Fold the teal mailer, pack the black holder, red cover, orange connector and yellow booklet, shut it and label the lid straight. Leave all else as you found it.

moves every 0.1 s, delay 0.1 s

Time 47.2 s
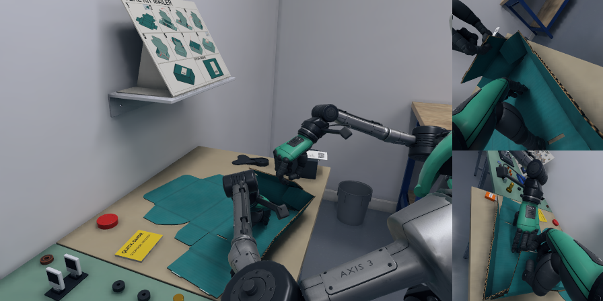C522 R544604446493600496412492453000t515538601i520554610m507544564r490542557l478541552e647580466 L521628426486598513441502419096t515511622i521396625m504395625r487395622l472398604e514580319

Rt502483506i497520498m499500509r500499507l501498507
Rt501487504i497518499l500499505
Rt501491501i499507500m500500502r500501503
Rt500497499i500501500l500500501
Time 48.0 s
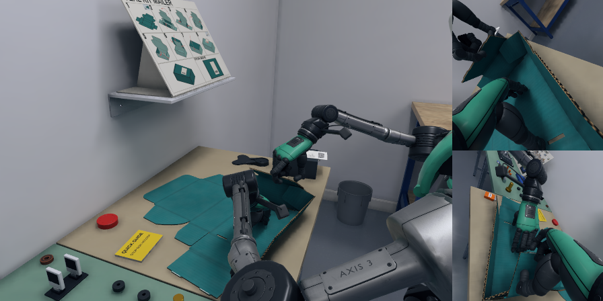C522 R544604446492600496412491453025t516519606i516574607m506543574r490540566l479539559e648580466 L521628427486598513441502419096t515511622i521396625m504395625r487395622l472398604e514580319

R502474507
R505468514t501500500
R507468520
R509472526t499500500
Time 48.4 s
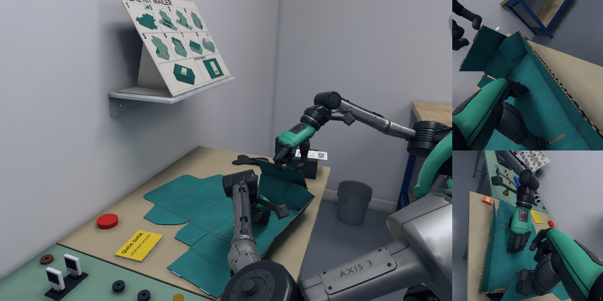C522 R546594449492600496412491454024t517519606i516574607m506543574r490540566l479539559e647577468 L521628427486598513441502419096t515511622i521396625m504395625r487395622l472398604e514580319

R509476528t499500500 Lm501500501
R506486520
hold
R499500502500500500500
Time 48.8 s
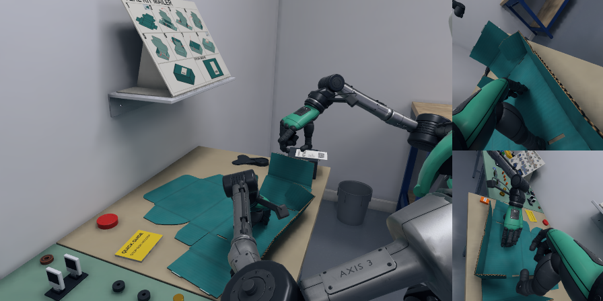C522 R549586457492600496412491454024t516519606i516574607m506543574r490540566l479539559e649573470 L521628427486598513441502419096t515511622i521396625m504396625r487395622l472398604e514580319

R498501501
hold
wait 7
Li500500499
hold
